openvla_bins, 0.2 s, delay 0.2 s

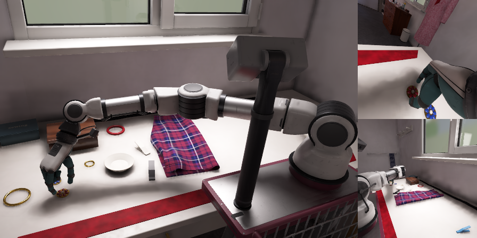R -369 210 886, 1 91 42, -51 36 -78, 28, tips 15 17 124, 15 76 126, 7 44 75, -10 40 66. Camera 652, 6 -88 -47

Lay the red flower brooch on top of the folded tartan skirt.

127 131 130 128 128 128 76 128 128 128 128 128 128 128 128 128 128 128 128
